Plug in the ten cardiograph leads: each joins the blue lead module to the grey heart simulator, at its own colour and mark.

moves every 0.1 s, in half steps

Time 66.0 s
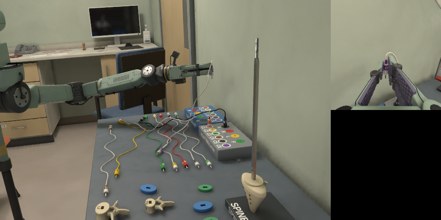C518 R537556545594487467465485407011e392580583

R527572470492466500500e520376510
R520582480501464504500e538376496
R516580487509464506500
R513578491513464512500
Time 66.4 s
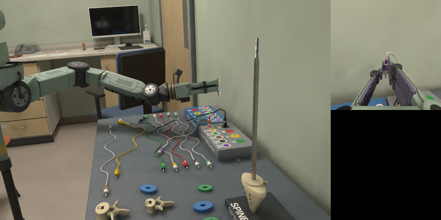C518 R541573541599489492491486401011e399558582

R508576490515466515500
R505572493516468517500
R503566493514472518500
R501556496509476516500e545482469
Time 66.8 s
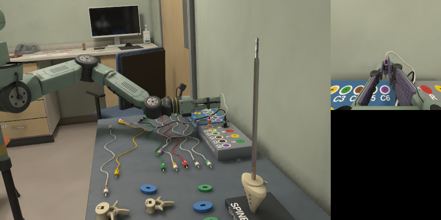C518 R542588540599501514514496401011e410551576

R502538498506484511500
R502516498503492505500
hold
hold
